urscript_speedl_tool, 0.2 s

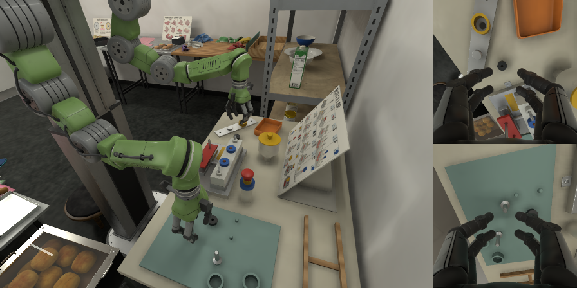R -84 539 324, 0 100 0, 49 0 87, 37, tips 18 -27 147, 18 26 147, -18 26 147, -18 -26 146. L 79 511 835, 1 100 0, 71 0 -71, 42, tips 18 29 146, 18 -29 146, -18 -29 146, -18 29 146. Camera 633, -3 62 79, 100 5 0

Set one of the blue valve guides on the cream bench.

speedl(in_tool([0.000, 0.000, 0.000, 0.00, 0.00, 0.00]), a=5) # right
rq_move(180) # right
set_thumb([0.000, 0.000, 0.000]) # right
set_index([0.000, 0.000, 0.000]) # right
set_middle([0.000, 0.000, 0.000]) # right
set_ring([0.000, 0.000, 0.000]) # right
speedl(in_tool([-0.215, 0.122, -0.069, -0.01, -0.01, -0.55]), a=5) # left
rq_move(171) # left
set_thumb([0.000, 0.000, 0.000]) # left
set_index([0.000, 0.000, 0.000]) # left
set_middle([0.000, 0.000, 0.000]) # left
set_ring([0.000, 0.000, 0.000]) # left
